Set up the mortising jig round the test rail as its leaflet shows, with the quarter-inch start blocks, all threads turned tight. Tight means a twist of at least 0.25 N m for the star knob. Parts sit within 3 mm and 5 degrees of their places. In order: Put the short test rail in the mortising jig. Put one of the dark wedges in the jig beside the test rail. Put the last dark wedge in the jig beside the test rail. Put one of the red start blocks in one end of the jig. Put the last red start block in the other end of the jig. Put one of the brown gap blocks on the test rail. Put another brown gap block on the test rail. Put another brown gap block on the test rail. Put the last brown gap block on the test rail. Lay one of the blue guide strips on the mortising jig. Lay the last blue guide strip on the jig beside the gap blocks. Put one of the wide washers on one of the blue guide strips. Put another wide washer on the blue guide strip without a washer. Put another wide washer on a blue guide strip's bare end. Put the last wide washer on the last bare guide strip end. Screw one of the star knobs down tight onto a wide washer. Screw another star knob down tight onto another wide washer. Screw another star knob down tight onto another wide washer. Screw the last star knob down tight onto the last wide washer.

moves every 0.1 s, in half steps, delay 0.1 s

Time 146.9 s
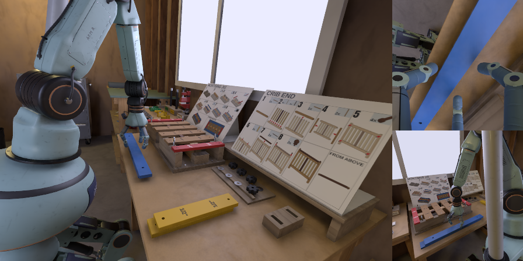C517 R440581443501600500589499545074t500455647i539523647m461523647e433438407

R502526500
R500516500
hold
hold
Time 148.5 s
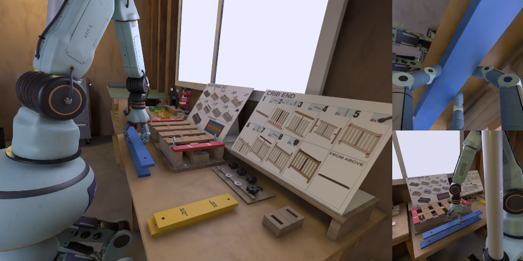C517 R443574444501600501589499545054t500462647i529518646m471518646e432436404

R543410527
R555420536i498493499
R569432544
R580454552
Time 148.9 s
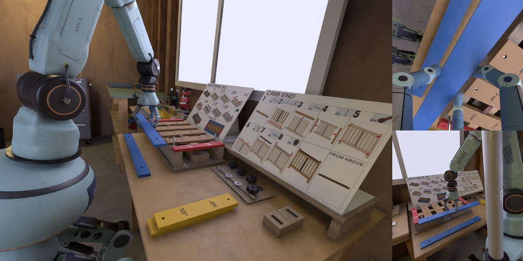C517 R453555451501600501589499545054t500462647i528518646m471517646e429432393

R588474557
R590488559
R592496559
R592500559i498493499m502494499
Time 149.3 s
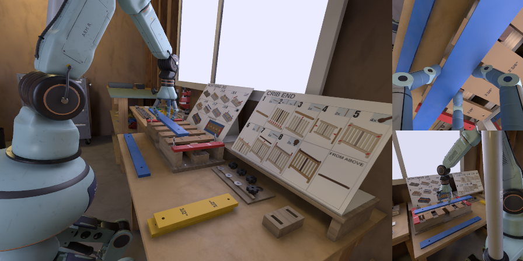C517 R473550463500600500589500545054t500462647i529517646m471517646e435436401

R592500559
R594500561
R590500559
R590500557
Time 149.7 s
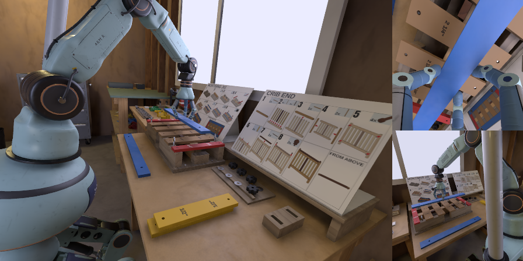C517 R493550476500600500589500545054t500462647i529517646m471517646e446446413

R586504555
R563522540
R531534521
R512522508
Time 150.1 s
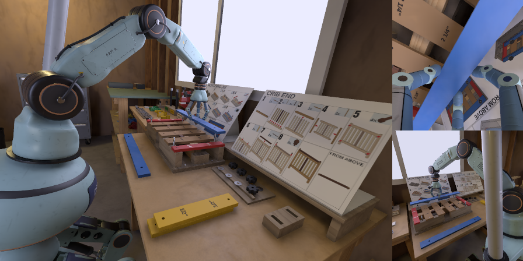C517 R509553486500600500589500545054t500462647i529517646m471517646e456459423

R504506502
R500500500
hold
hold
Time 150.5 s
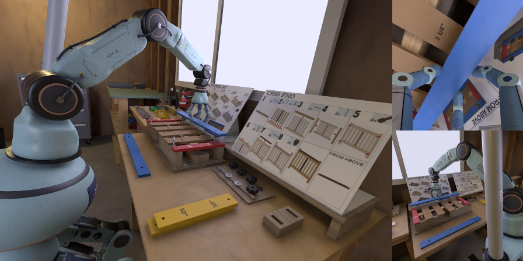C517 R510555486501600500589499545054t500462647i529517646m471517646e458462424

R500504500
R502510502
R502514502498502500500
R500516500
R500520500500500500500
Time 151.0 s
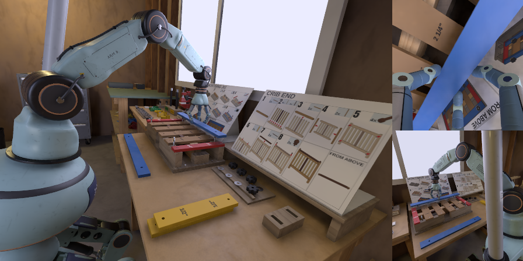C517 R511557487501600500589499545054t500462647i529517646m471517646e458463425

R500524500
R500526500
R500524500
R500514500
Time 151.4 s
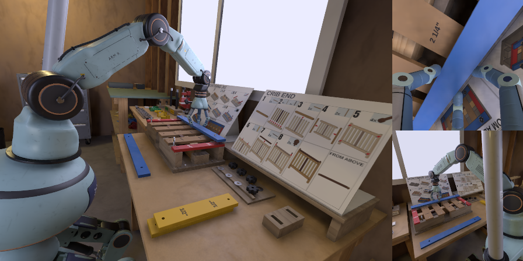C517 R510562487501600500589499545054t500462647i529517646m471517646e459465426

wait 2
R500502498t500505499i499497499m501497499
Rt500499500i500499500m500499500
Rt500498500i502501500m498501500
Rt500496500i504502500m496502500
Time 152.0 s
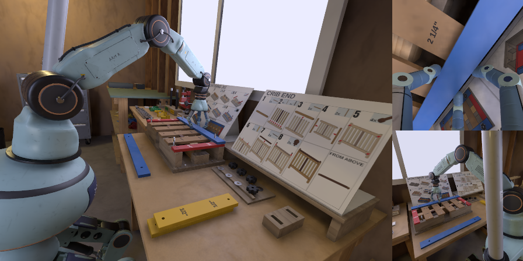C517 R511564486501600500589499545055t500460647i529518646m471518646e459466426

Rt500495500i507504500m492504500
Rt500496500i507504500m492503500
Rt500500499i504502500m495502500
hold
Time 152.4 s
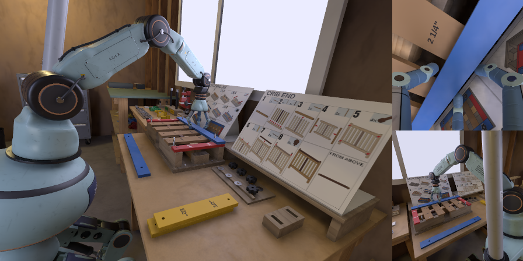C517 R510565486501600500589499545068t500456647i535521646m465521646e459466426

R498486500t500499500i503501500m498501500
R494464498
R474460487i502501500
R443472470
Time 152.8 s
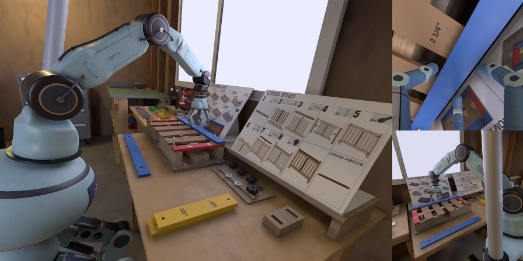C517 R510561486501600500589499545072t500456647i538522646m462522646e458464425

R419488458
R411496453
R413502451
R413504453500500502500
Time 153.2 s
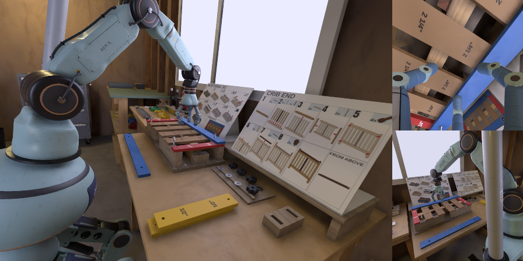C517 R494557478501600500589499545073t500455647i539522646m462522646e450451418

R411504453
R413504453
R413506453
R413506453
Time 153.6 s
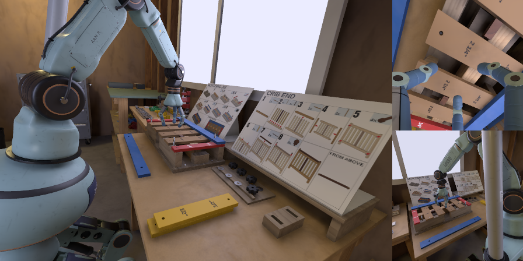C517 R475558468501600501589499545073t500455647i539522646m462522646e440442409

R413506453
R413508453500500502500
R419520456
R425540460
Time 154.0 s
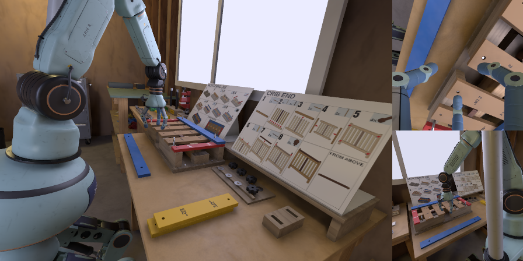C517 R455560458501600501589499545073t500455647i539522646m462522646e432436401

R437558468
R451574475
R465574479
R474558485
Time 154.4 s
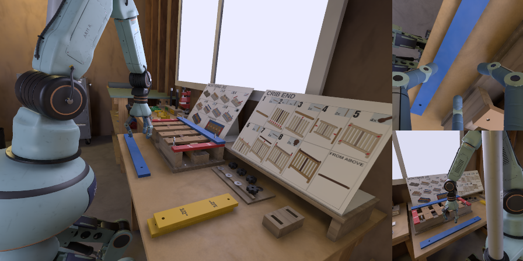C517 R441573451501600501589499545073t500455647i539522646m462522646e431437405

R482536491
R492514496
hold
hold
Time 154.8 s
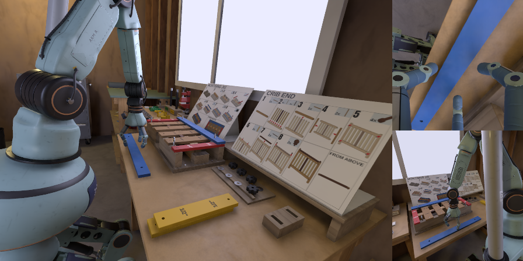C517 R437581449500600500589499545073t500455647i539522646m462522646e433440411

hold
R500516502
R500530502
R502532502
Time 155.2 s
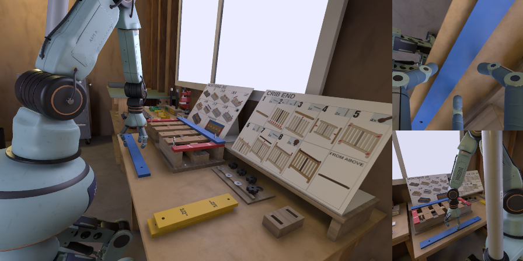C517 R437583449500600501589499545073t500455647i539522646m462522646e434441413

R500526500
R500514500
R500504500
hold
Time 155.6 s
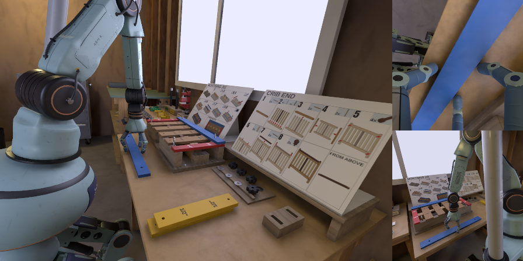C517 R437588449500600500589500545073t500455647i539522646m462522646e436444418

Rt500506500i495497500m505497500
Rt500512500i490494500m510494500
Rt500512500i490494500m510494500
Rt500502500i490494500m509495500
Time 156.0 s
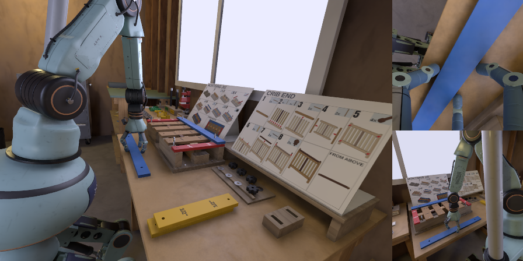C517 R437588449500600501589499545063t500460647i535520646m466520646e436444418

Rt500503498i499498499m502498499
Rt500507498i496496498m504495498
R500496500t500509498i498497498
R502474502t500510498i496495499m504494499
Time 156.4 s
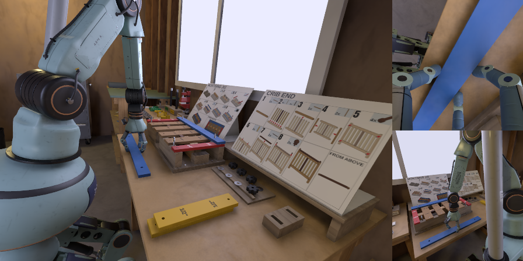C517 R437588449500600501589499545055t500462647i529518646m471518646e436444418

R508450504
R518428509i497494499m504494498
R528414515
R532408517
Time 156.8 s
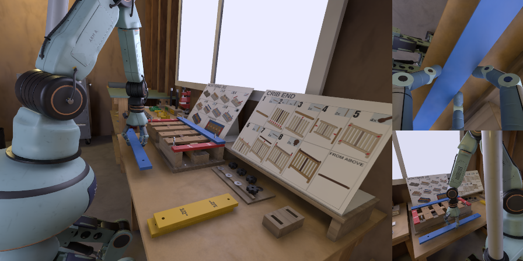C517 R439578450501600501589499545054t500462647i529518646m471518646e433439409

R537404521
R551412528t500509498m503493499
R565428536
R579448544
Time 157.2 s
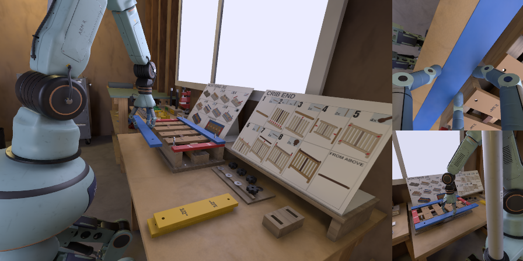C517 R448558454500600501589499545054t500462647i529518646m471518646e429433396

R581474544i498494499m502493499
R561506534
R533530519
R514524508
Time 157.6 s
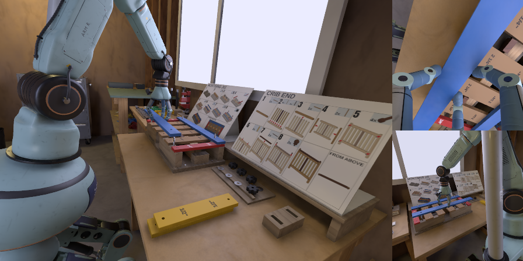C517 R465553463500600500589500545054t500462647i529518646m471517646e435437403

hold
R500500498
hold
Ri499493499
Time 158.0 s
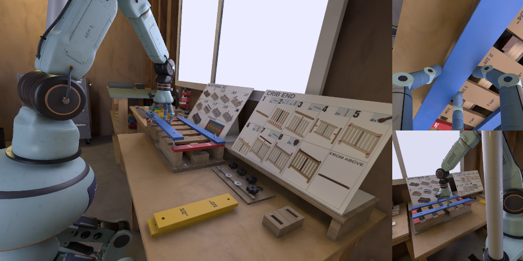C517 R466555464500600500589500545054t500462647i529518646m471517646e435437404

R500504502500498500500
R500510502
R500514500
R500516500
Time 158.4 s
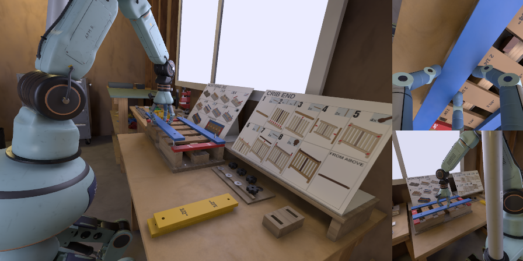C517 R466556464500600501589499546054t500462647i529517646m471517646e436438404

R500520500
R500524500
R498526500
R498524500i494496498m506496498
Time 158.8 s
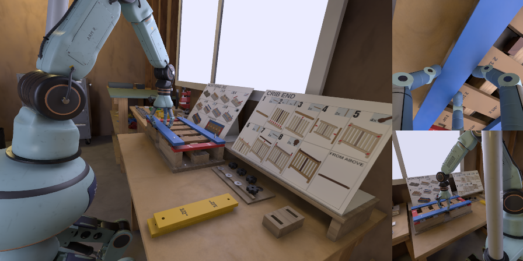C517 R466561464500600500589500545054t500462647i529517646m471517646e437439407

R500514500
hold
hold
Rt500504499i498497499m502497499
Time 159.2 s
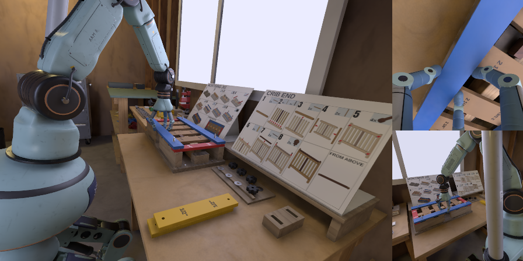C517 R466564464500600500589500545052t500462647i527518646m473518646e438441409

Rt500499500i501500500m499500500
Rt500498500i503501500m497501500
Rt500496500i504502500m496502500
Rt500495500i508503500m492503500
Ri507502501
Rt500499500m495501501
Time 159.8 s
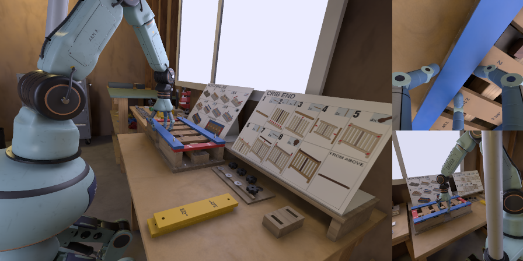C517 R466564464500600500589500545064t500457647i533521646m467521646e438441408

Rt500501500
R504488498t500512500i490493500m509494501
R508464494t500512500
R529458477i490494500m511493500
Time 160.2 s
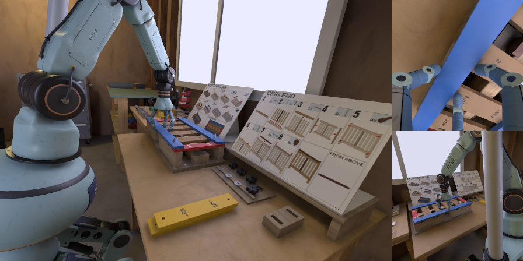C517 R466562464500600500589500546058t500462647i531518647m468519647e438440408

R559476456t500496500i489494500m511493500
R580492442t500493500i490494500m511493500
R588498437t500506499i497498499m503498498
R588500435t500507500i496498500m505497500
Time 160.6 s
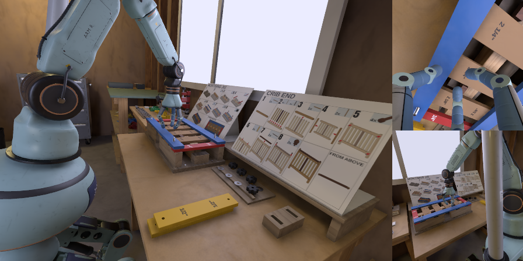C517 R480557453500600501589500545038t500462647i519511647m481511647e439438402

R586502437t500513500m503499500
R588502435t500512500i497498500
R586500437t500503499i496498498m504498498
R586500439t500505498i492495497m508495497
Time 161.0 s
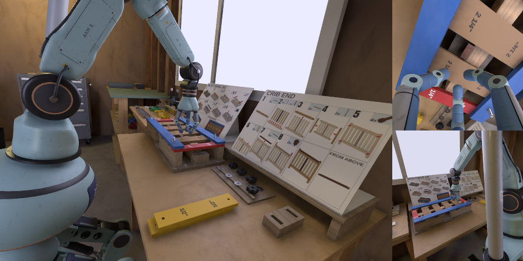C517 R499557439500600501589500546024t500478647i517510647m484510647e445439398

R586500437t500502500i499499500m501499500
R586500437t500506499i497498499m503498499
R588500437t500506499i496498498m504498498
R586506439t500501501i503502501m496502501
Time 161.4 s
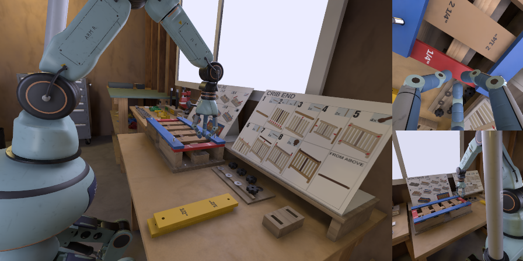C517 R518557424500600501589500546015t500481646i512507645m488507645e453443395

R582514440
R565538452
R539572471
R516586488
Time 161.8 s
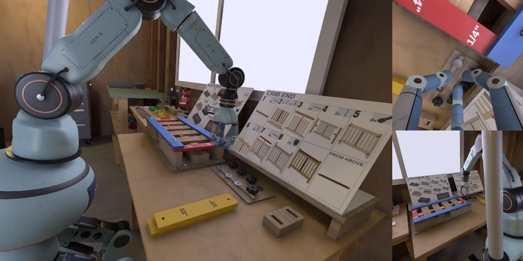C517 R534563412500600501589500545020t500482647i515509646m485509646e464450393

R504574498
R500548500
R498520500
hold
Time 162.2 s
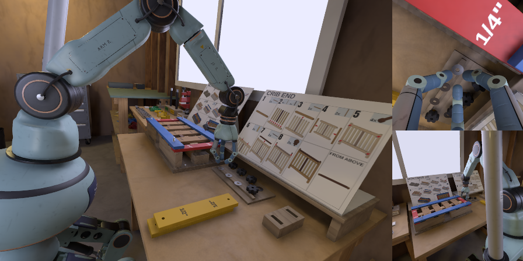C517 R535577412500600500589500546020t500481647i516509646m484509646e472458394

hold
hold
R502500498 B500501500
R502500492 B501503500
R502500486 B502507500
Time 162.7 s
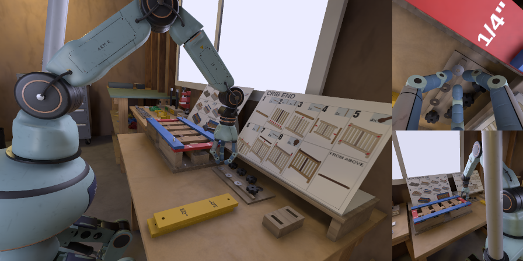C517 R535577411501600500589499546020t500481647i516509646m484509646e472458394

R505500482 B502510500
R507498480 B503512500
R505498478 B503512500
R505500478 B503511500
